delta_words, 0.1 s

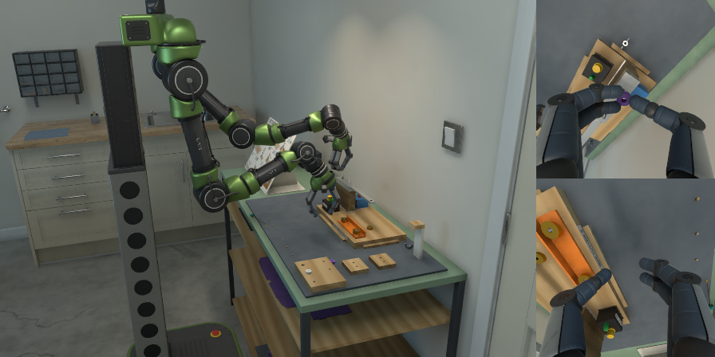R 173 675 1521, -1 100 0, -100 -1 -3, 38, tips 0 -28 145, 12 27 147, -12 27 147. L 272 597 1750, 0 100 0, 69 0 72, 8, tips 0 13 129, 12 -11 131, -12 -13 131. Base. Camera 778, -1 34 94, 100 3 0

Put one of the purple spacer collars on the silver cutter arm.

R right 0t500500500m500501500 L right 5 up 4 near 10 cw 1 close 8t500498499i500502499m500503499 B500500500
